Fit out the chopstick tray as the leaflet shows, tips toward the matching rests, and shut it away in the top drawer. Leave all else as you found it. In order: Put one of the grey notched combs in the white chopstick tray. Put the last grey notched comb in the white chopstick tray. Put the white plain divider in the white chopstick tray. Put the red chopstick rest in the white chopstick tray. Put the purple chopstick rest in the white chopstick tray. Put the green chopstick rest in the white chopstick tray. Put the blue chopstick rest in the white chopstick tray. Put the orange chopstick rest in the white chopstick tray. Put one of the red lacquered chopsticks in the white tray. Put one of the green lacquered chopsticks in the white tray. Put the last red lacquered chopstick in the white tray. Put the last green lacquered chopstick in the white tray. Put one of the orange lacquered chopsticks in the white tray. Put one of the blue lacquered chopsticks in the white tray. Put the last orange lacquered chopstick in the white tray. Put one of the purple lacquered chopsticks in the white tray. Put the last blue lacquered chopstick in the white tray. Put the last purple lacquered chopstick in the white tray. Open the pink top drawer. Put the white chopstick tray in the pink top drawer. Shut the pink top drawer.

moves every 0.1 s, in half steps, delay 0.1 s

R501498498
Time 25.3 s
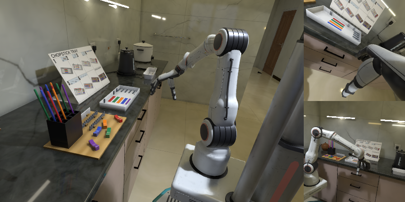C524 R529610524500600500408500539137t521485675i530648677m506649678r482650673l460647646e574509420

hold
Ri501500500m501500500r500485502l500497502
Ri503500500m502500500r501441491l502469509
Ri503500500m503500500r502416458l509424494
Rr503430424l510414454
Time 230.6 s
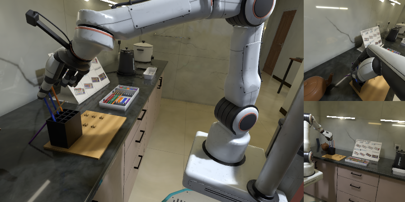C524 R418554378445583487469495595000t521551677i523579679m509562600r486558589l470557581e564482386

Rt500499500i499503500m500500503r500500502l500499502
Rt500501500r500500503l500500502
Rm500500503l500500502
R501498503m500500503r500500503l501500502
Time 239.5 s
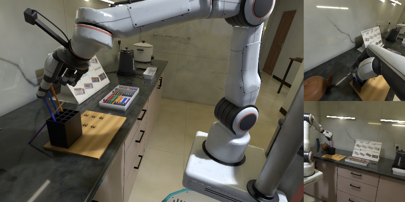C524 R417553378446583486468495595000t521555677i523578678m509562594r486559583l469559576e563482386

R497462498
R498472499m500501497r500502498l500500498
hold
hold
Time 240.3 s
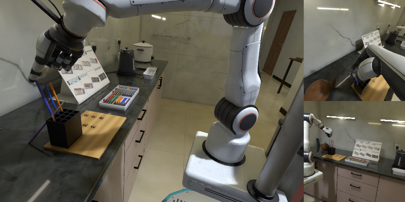C524 R415538376446583486468495595000t521555676i523578678m509564590r486561580l469559572e563482385

R502410504
R524432518
R551464543503500499500
R568496561505496496500
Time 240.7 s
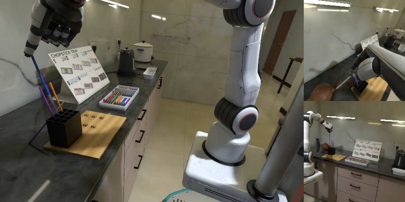C524 R417521378446583487468495595000t521555676i523578678m509564590r486561580l469559572e564482386

R560528573512490489500
R545550577519486482500
R535562575524484478500
R532562576529480474500
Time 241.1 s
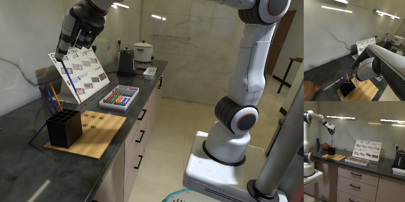C524 R429529394456589492459488591000t521555676i523578678m509564590r486561580l469559572e576480390

R533560574530478472500
R533564574531478470500
R532562571534478470500
R533564574535476468500
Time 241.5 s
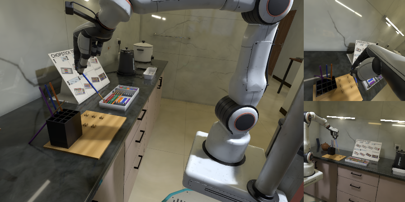C524 R437543411476597507441479578000t521555676i523578678m509564590r486561580l469559572e579480391

R532562571535476468500
R532564571535476468500
R532566571535474468500
R532568571535474468500
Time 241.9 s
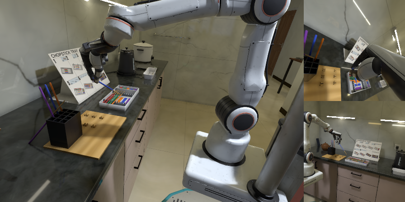C524 R445557428497595530422478559000t521555676i523578678m509564590r486561580l469559572e577480392

R535568571534476470500
R535568571533476471500
R535568571532476473500
R535568571531478475500
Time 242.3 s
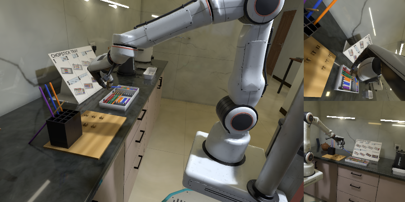C524 R452572445510584554408486538000t521555676i523578678m509564590r486561580l469559572e574480392

R537568572527480477500
R538568570526482479500
R531556559520486484500
R522542543514490490500
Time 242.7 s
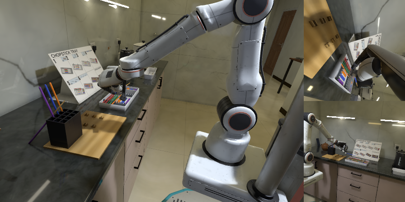C524 R460586461515569571403498522000t521555676i523578678m509564590r486561580l469559572e569481394

R514522523
hold
hold
hold
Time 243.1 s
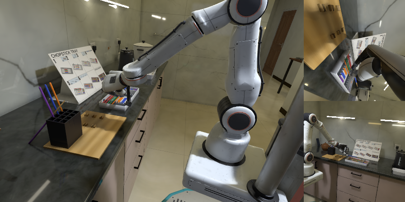C524 R462590466514565574402500519000t521555676i523578678m509564590r486561580l469559572e566481396

hold
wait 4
R502518501497500501500
R503536502494500501500
R503544502493500500500
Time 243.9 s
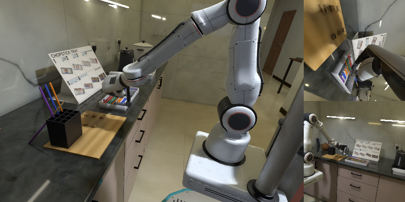C524 R462593466514566573402500519000t521555676i523578678m509564590r486561580l469559572e565482396

R503542502493498500500
R503532502
R504524501
R501516498
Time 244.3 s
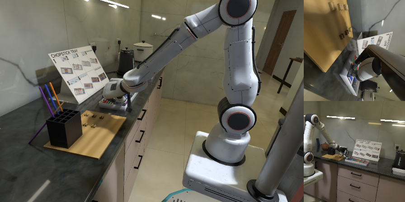C524 R463601466514569571402501519000t521555676i523578678m509564590r486561580l469559572e561483398

R501516498
hold
hold
R502500501500500500500
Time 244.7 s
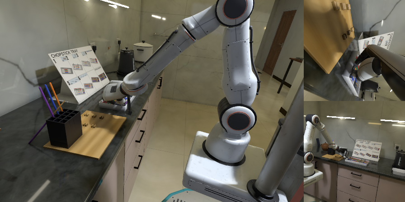C524 R462604466514569571402500519000t521555676i523578678m509564590r486561580l469559572e558483398

hold
hold
hold
R502498501500500500500
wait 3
Rt502507498r499500499
Rt501504499i501496499
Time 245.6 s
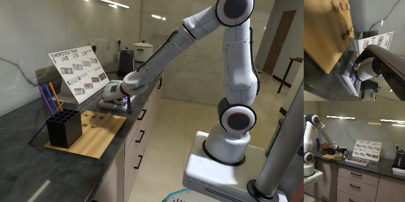C524 R462603466513569571402500519000t521555676i523578678m509564589r486561580l469559572e559483398

Rt499500500i500501500r501500500
Rt500499500r501500500
Rt500498500i500502500
Rt500498500i499502500
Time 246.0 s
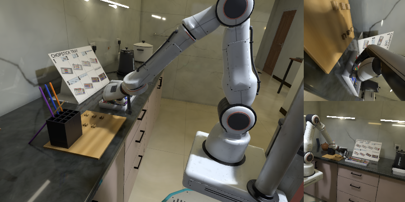C524 R462603466513569571402500519000t521553677i523579678m509564589r487561580l469559572e559483398

Rt500497500i499504500
Rt500497500i499505500
Ri499505500
Rm500498504r499499502l501498503
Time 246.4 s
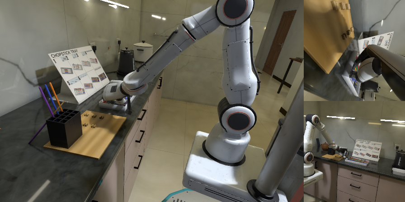C524 R462603466513569571402500519001t521551677i523582678m509564589r487561580l469559572e559483398

Rt500501500i500501500m500499510r500495508l501496507
R499482497t500504499i500498499m500499515r499496513l501497511
R498456492498500499500t501507498i501493498m500500508r500499508l501499507
R488436478490504505500t500501500i500499500m499500506r500501506l501500505
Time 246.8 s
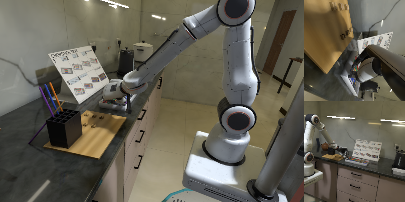C524 R462601466514569571402500519000t521552676i522583677m509562602r486556590l469555581e560483398

R472430458476510511500t500503500i500498500m499500500r500501501l501501501
R461430443467514514500t500504499i500497499m500500496r500500496l501501497
R458434439462514518500t500497501i500501501m500500501r500500501l500500501
R461438443459516519500t500495501m500500503
